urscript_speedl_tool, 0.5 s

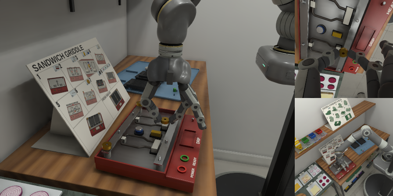R 62 317 564, 0 100 0, 100 0 -5, 18, tips 0 -23 176, 30 95 176, 0 18 178, -30 98 175. Base. Camera 1301, 1 42 91, 100 -3 0

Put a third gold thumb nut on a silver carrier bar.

speedl(in_tool([-0.193, -0.027, 0.028, 0.00, -0.01, -0.72]), a=5)
rq_move(248)
set_thumb([0.000, 0.000, 0.000])
set_index([0.000, 0.000, 0.000])
set_middle([0.000, 0.000, 0.000])
set_ring([0.000, 0.000, 0.000])
set_base([0.000, 0.000, 0.000])
